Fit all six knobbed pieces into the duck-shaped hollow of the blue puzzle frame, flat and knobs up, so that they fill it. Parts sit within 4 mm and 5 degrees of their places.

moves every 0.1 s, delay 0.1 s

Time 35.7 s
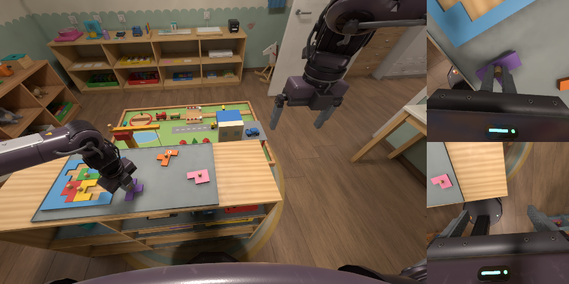C549 R552577327500600500600500504110e595500268 L417649318500600500547500588013e372553266

L485483502499519500500
L478491502499527500500
L473497502500534500500
L469500502500539500500e495495485
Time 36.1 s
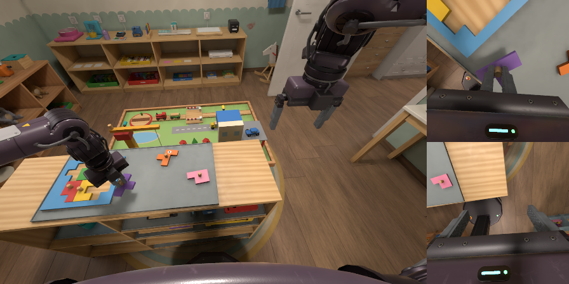C549 R552577327500600500600500504110e595500268 L411640318500600500569500572013e370551262

L468501502500542500500
L469501502500542500500
L468502502499542500500
L468502502499542500500
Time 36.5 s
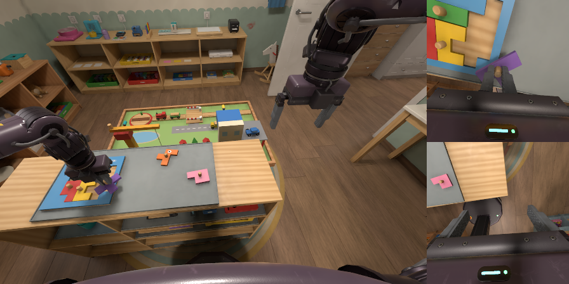C549 R552576327500600500600500504110e595500268 L398639318500600500598500518013e368550256

L472502502500537500500
L477503502500531500500
L484505501499522500500
L490509500498514500500
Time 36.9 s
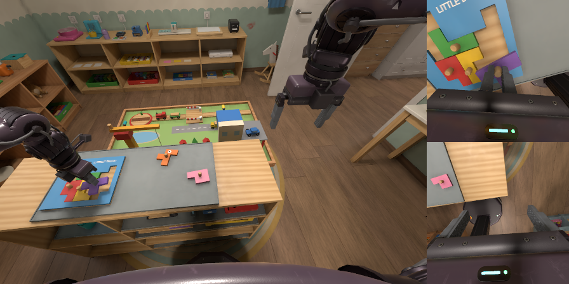C549 R553576327500600500600500504110e595500268 L386639319500600500593500463013e367551253

L495518501498507499500
L498524501498502499500
L499518501
hold
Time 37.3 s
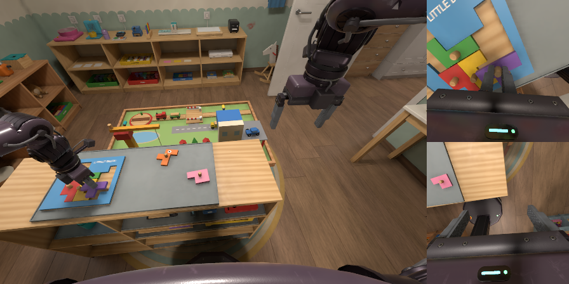C549 R553576327500600500600500504110e595500268 L383646319501600497587498451013e368552255

hold
hold
hold
hold
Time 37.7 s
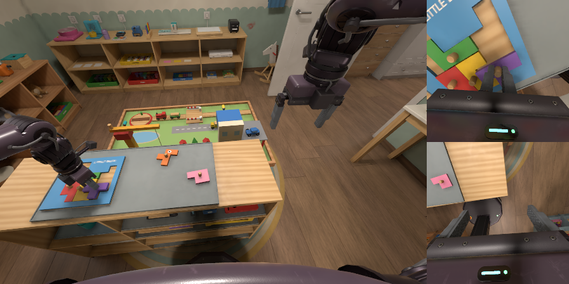C549 R553576327500600500600500504110e595500268 L383647319501600497587498451013e368552256

L498504502
L498506502
L498506502
L498505502502500500500
